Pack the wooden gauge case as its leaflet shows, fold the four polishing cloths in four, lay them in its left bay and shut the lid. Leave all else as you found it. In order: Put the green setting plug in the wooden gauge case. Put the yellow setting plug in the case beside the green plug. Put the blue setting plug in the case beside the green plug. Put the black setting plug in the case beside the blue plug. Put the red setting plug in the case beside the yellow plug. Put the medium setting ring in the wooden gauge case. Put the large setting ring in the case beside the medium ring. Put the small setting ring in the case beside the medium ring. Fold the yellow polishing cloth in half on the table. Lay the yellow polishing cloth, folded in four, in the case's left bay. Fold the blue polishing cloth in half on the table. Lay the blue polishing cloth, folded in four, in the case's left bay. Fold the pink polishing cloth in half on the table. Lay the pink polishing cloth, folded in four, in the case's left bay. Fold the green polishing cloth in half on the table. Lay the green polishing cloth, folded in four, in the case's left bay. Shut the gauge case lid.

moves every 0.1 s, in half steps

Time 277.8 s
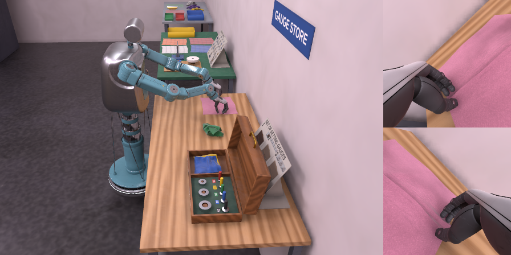C532 R554782748500600501600500507022t515526624i524563625m506563625e469724708 L550782807501600499400501493013t515469624i524442626m507441625e462728842

Rt500505500i500496500m500495500 Lt500495500i500507499m500505500
R500508500t500505500i500495500m500495500 Lt500495500m500505500
Rt500505500i500495500m500495500 L500508502t501494500i500505500m500505500
Rt500506500i500495500m500495500 Lt501498500i500505500m500506500
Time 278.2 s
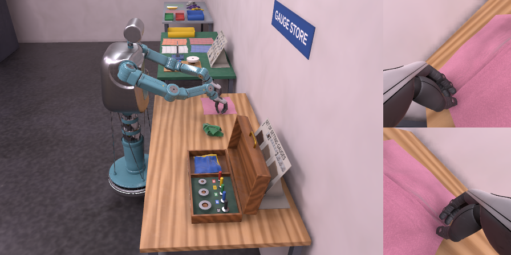C532 R554782749500600501600500507012t515530625i524558625m506557625e469724708 L549782807500600500400500493005t515467625i524448626m507445626e462727842

Rt500506500i500495500m500496500 Li499505499m500506499
Rt500506500i500495500m500495500 Lm499507499
Rt500507499i500495500m500495500 Lt501490498m499503498
Rt500508500i500495500m500495500 Lt501482495i498506498m499506497
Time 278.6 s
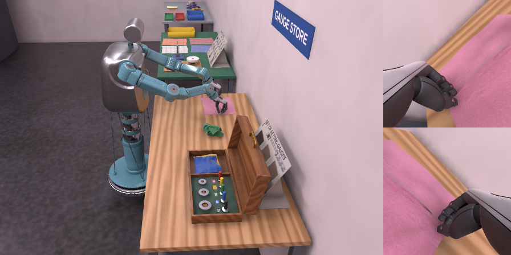C532 R554781749500600501600500507004t515534625i524553626m506553626e469724708 L550781807500600500400500493002t515468626i524451625m507449626e462727842

Rt500503499i499494499m500494499 Lt502474491i497509496m499509494
Rt501509497i499496498m500496498 Lt503473490i496511496m499511494
Rt502519494i497491497m499491496
Rt503527491i496489496m499488494
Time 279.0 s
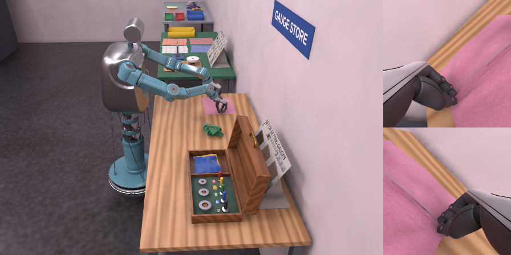C532 R554781749501600501600499507002t514533625i524549625m507552626e469724708 L549781807500600499400500493000t515466625i523452625m508450625e462727842

R498508498t503528490i496489496m499488494 L500510502
Li498510496
hold
hold
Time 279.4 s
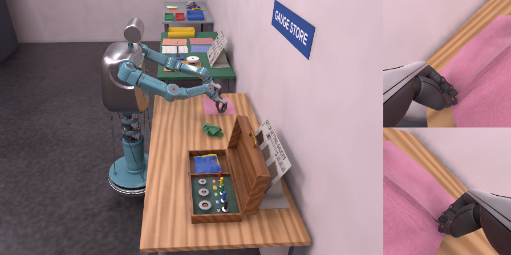C532 R554781749500600501600499507000t513536625i523549625m509551626e469724708 L549781807500600499400500493000t516466625i524454624m508450625e462727842

Lt502473490
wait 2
R500502498 L500504502m497510495
R500492498498500502500 L500494502
R500478498 L500478502
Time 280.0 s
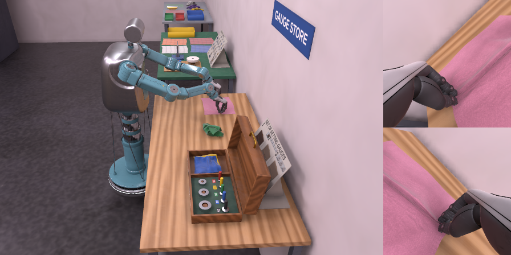C532 R554780749500600500600500507000t513537625i523549625m509551626e469724707 L549780806500600500400500493000t515466626i525454624m507452625e462727843

R498462498 L500462502502498500500
R496452498m496488493 L498452500
R496452498 L498452500
R496454500 L498454502
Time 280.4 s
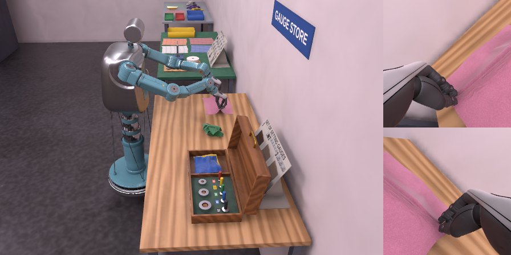C532 R553771748500600500600500507000t512537625i523549625m504551626e470722704 L549770806500600500400500492000t515466626i525454624m507452625e463725844

R496454500 L496454502
R494452500 L494454500
R494454498 L494454500
R492454498 L492454500
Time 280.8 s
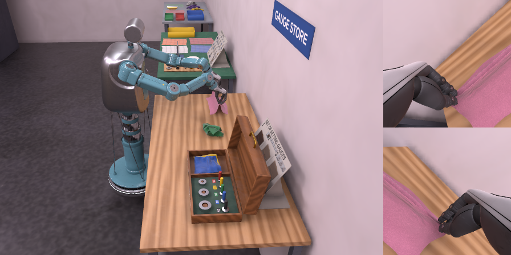C532 R552761748500600500600500507000t512537625i523549625m503551626e471719702 L548761806500600500400500492000t515466626i525454624m507452625e464722846

R492454500 L490454500
R488454500 L488456500
R486456499 L486456499
R486456497 L486456499e505480514
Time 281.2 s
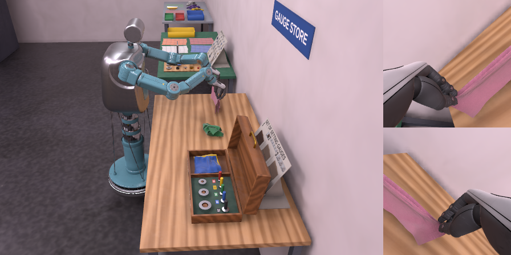C532 R550751748500600500600500507000t512537625i523549625m503551626e471717699 L545751806500600500400500492000t515466626i525454624m507452625e465719849

R486456497e507480486 L486456499
R488462500 L488464498
R490474500 L490474500
R494488500 L494486500
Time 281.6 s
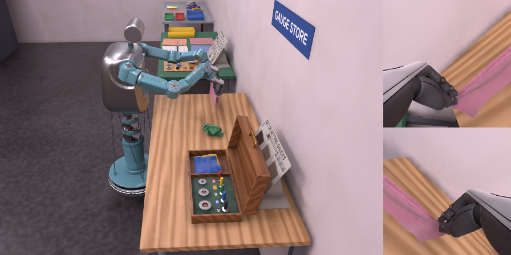C532 R547744748500600500600500507000t512537625i523549625m503551626e472713697 L543744806500600500400500492000t515466626i525454624m507452624e465716851

hold
hold
hold
R500500500
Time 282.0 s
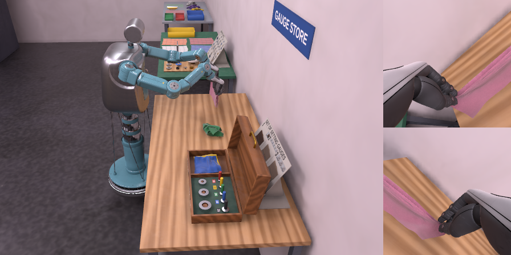C532 R547744748500600500600500507000t512537625i523549625m503551626e472713697 L543744806500600500400500492000t515466626i525454624m507452624e465716851

hold
hold
hold
hold
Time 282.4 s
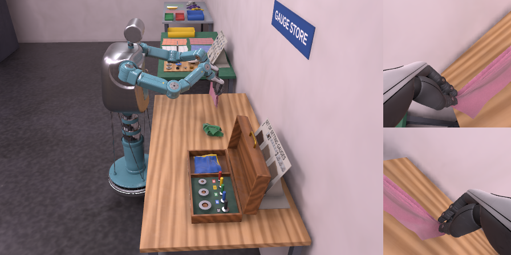C532 R547744748500600500600500507000t512537625i523549625m503551626e472713697 L543744806500600500400500492000t515466626i525454624m507452624e465716851

hold
hold
hold
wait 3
R492510498 L492510500
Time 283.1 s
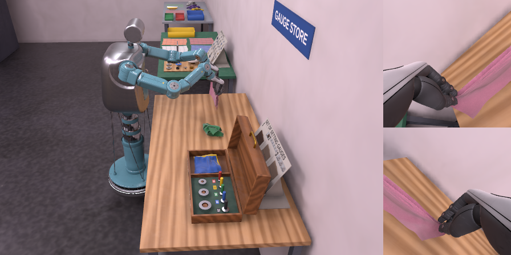C532 R547744748500600500600500507000t512537625i523549625m503551626e472713697 L543744806500600500400500492000t515466626i525454624m507452624e465716851

R484522497 L484522499
R474534497 L474534499
R466538497 L466540499500502500500
R460544497 L460544497
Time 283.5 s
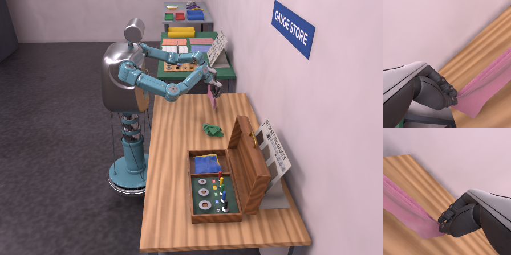C532 R542750748500600500600500507000t512537625i523549625m503551626e470718693 L538750806500600500400500492000t515466626i525454624m507452624e463720854

R458544496 L458544496
R456542496 L456542498
R456540496 L456540498
R458540496 L458540496
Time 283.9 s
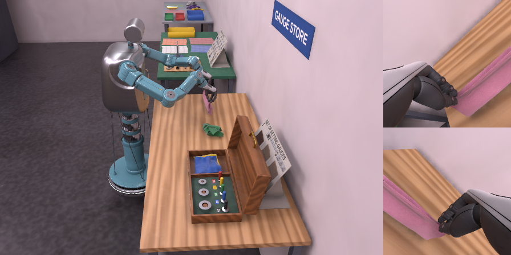C532 R533759747500600500600500507000t512537625i523549625m503551626e465725688 L529759805500600500400500493000t515466626i525454624m507452624e457727858

R458542494 L458542496
R458542494e479520477 L458542496
R456540494 L456540498
R456538496 L456538498
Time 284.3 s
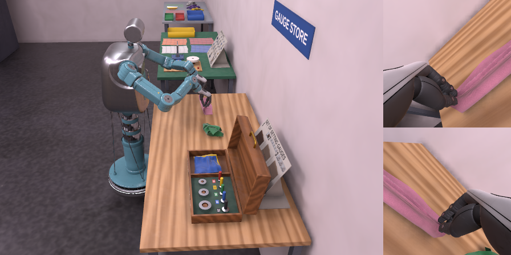C532 R524767746500600500600500507000t512537625i523549625m503551626e460730683 L520768804500600500400500493000t515466626i525454624m507452624e452733861

R454536496 L454536498
R452532496 L450532496e477516517
R448528494 L448528496
R446524494 L448524496
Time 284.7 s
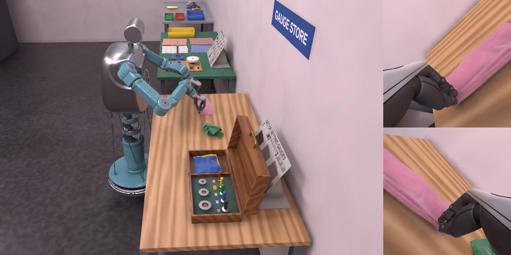C532 R514774746500600500600500507000t512537625i523549625m503551626e455735679 L509774803500600500400500493000t515466626i525454624m507452624e447737864

R446522496 L446522496
R446518496 L444518496
R446514494 L446514498
R458510494e485504483 L458508498
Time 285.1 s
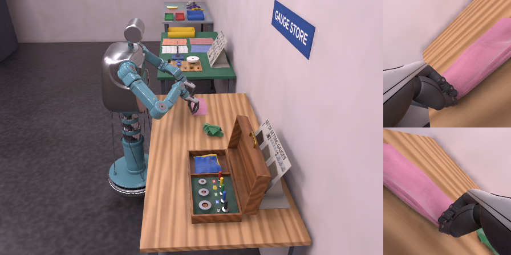C532 R503778745500600500600500507000t512537625i523549625m503551626e449739675 L498778803500600500400500493000t515466626i525454624m507452624e441740867

R472506497 L472506499
L488504500
R496500500
R500500500
hold
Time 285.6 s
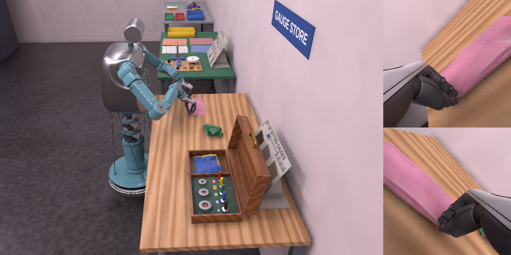C532 R499779744500600500600500507000t512537625i523549625m503551626e448739674 L494779802500600500400500493000t515466626i525454624m507452624e440741867

hold
Rt505522492i498491496m502490494 Lt502475491i496506497m499506496
Rt504510496i500500499m502498497 Lt501487495i498497500m500497499
Rt503497499i501511500m503510499 Lt500500498i500487501m500487500
Rt502492500i501514500m501513500 Lt500505499i501483502m500485501
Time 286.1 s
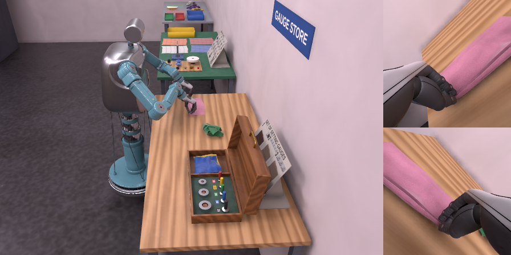C532 R499779744500600500600500507002t515538624i523555625m506555625e448739674 L494779802500600500400500493001t515463624i523449626m507445624e440741867

Rt502490500i500512499m501513500 Lt501508500i501482500m499486501
Rt500493500i500508500m500507500 Li500487499m500493501
Rt500497500i500502500m500502500 Lt500503500i500495499m500498500
Li499500500
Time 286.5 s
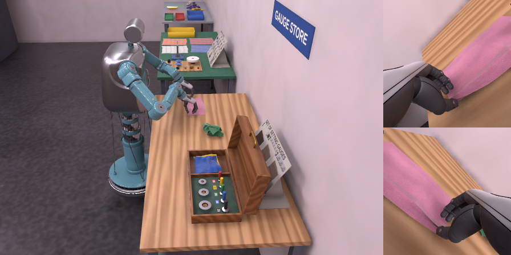C532 R499779744500600500600500507021t515529624i524565625m506565625e448739674 L494779803500600500400500493021t515471624i524434625m506435625e440741867

Rm500499500 Li500502501m500501500
hold
Rt500501500
hold
hold
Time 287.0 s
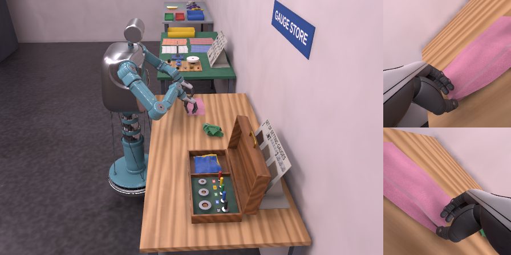C532 R499779744500600500600500507020t515529624i524564625m506564625e448739674 L494779802500600500400500493020t515471624i524436626m506436625e440741867

R488500500 L488498498
R476498499t500498500i500502500m500502500 L474496497t500502500i500498500m500498500
R470486497 L470482497
R474470497t500497500i500503500m500503500 L476468499t500502500i500497500m500497500e506492506
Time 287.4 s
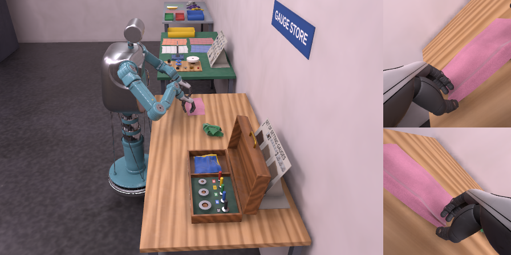C532 R494777744500600500600500508023t515528624i524566625m506566625e447739673 L490776802500600500400500493023t515473624i524434626m506434625e439742868

R484460497500498500500t500492500i500508500m500507500 L490456500500502500500t500507500i500492500m500493500e514484507
R494456496500494500500t500491500i500509500m500509500 L502454504500508500500t500509500i500491500m500491500
R504456492500484500500 L520458511500520502500i500492500
R511460486500474500500 L535464517500530502500
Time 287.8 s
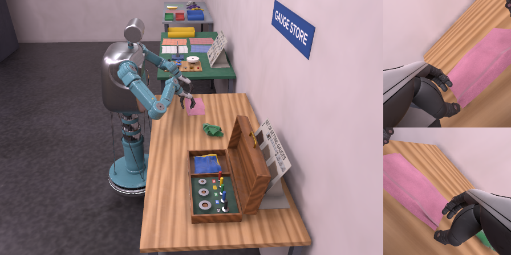C532 R493768743500600500599500515040t515520624i524574625m506575625e448736671 L491768803499600500400499503040t515481624i524425626m507426625e441737870

R517466483500466500500 L545468522500534500500
R519468483500464500500 L545468524500534500500
R517468483500466500500 L545468524500536500500
R517468483500466500500 L545468522498536500500
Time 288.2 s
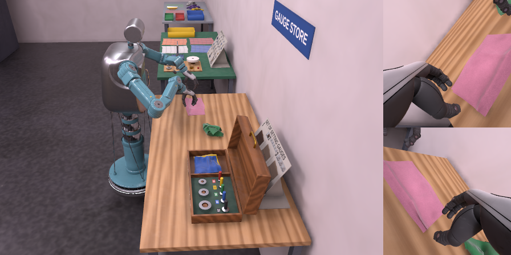C532 R497761739500600500592500540041t515519624i524575625m506575625e448729663 L501761808499600501404499528042t515482624i524425626m507425625e442729877

R517468481500466500500 L545470522498536500500
R517470483500468500500 L543470522500532500500
R515476487500476500500 L533476515500526498500
R508484492500484500500 L522484511498516498500
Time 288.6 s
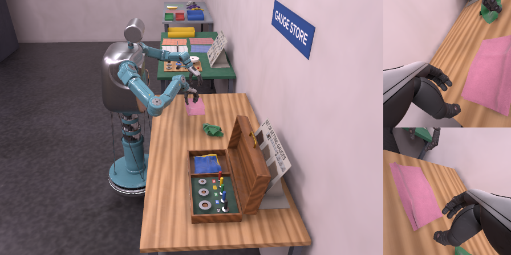C532 R500755736500600500582500558041t515519624i524575625m506575625e448722659 L509755812500600500412500548042t515482624i524425626m507425625e444723879

R504492496 L510492506498508500500
L502498502500502500500
R500500500
hold
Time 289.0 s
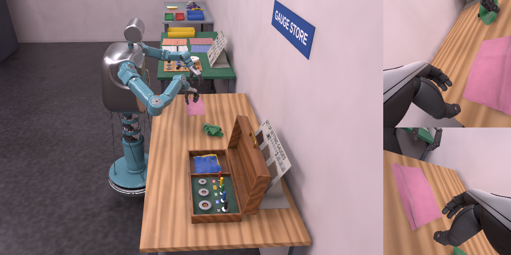C532 R500755736501600500581500559041t515519624i524575625m506575625e448722658 L510755812500600500413500549042t515482624i524425626m507425625e444722880

L500500500
R498502504500494500500 L502502496500504500500
R496506512500488500500e504494500 L504504488500510500500
R495508522502480502500 L507508478500520500500
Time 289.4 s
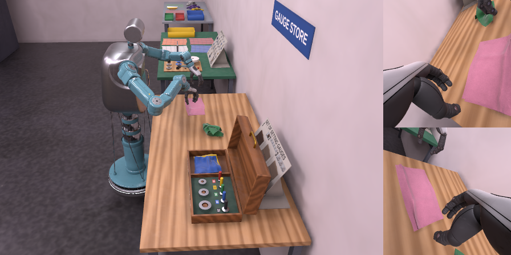C532 R500756737500600500577500564041t515519624i524575625m506575625e448721658 L510755811500600500416500554042t515482624i524425626m507425625e445723879

R493510530500472502500 L511512470500528500500
R491514536500468500500 L513514466500532500500
R491514536500466500500 L511514464500532500500
R491514536502466500500 L511514464500532500500
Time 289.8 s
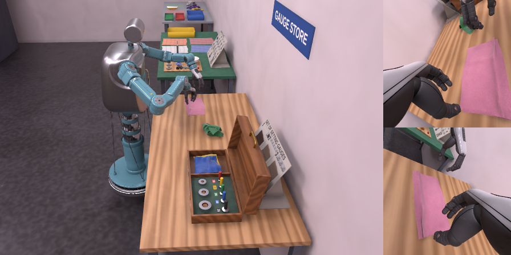C532 R498758744500600500560500580041t515519624i524575625m506575625e451722661 L513758803500600500430500571042t515482624i524425626m507425625e449723875

R491512536502466500500 L513514464500532500500
R489514538500466500500 L513514464500532500500
R491514538500466500500 L513514462500534500500
R490516542500466500500 L511516460500534500500
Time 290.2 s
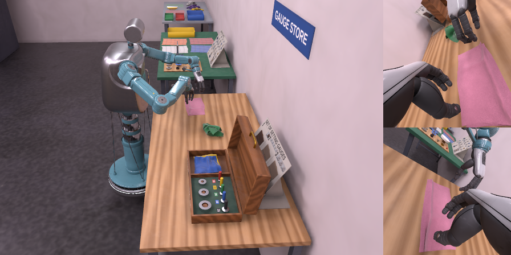C532 R496761752500600500539500592041t515519624i524575625m506575625e454723666 L515761796499600500449500586042t515482624i524425626m507425625e454724867

R488518546500466500500 L512518456500532500500
R490520548500466500500 L510520452500532500500
R494520550502466502500 L506522452500530498500
R498524554502468502500 L502528448500526498500e522500453
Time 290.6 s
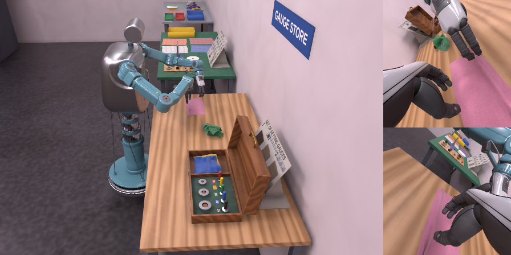C532 R494765761499600500518500598041t515519624i524575625m506575625e459726675 L517765787500600500468500595042t515482624i524425626m507425625e459724858

R500530560500470500500 L500534442500524500500
R500544556500476498500 L498542448500520500500
R501558540500486500500 L497556462500512500500
R499558522500492500500 L499556480
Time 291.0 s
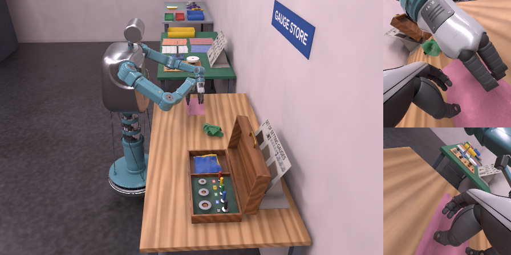C532 R494775773499600500500500600041t515519624i524575625m506575625e462729687 L517776776499600501482499598042t515482624i524425626m507425625e462726847

R500544510 L498544492
R500528504 L500526498
L500512500
hold
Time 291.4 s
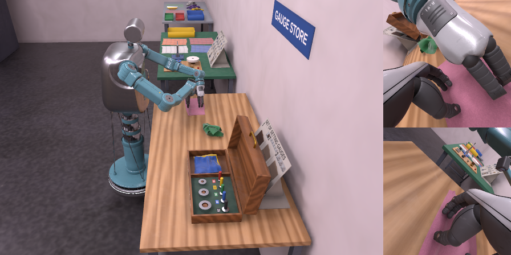C532 R494780774499600500499500600041t515519624i524575625m506575625e461732689 L517781776500600500481500598042t515482624i524425626m507425625e461729845

hold
L500500502500502500500
R500504498 L500504502
R500506498 L500506500500500500500
R500506500 L500508500
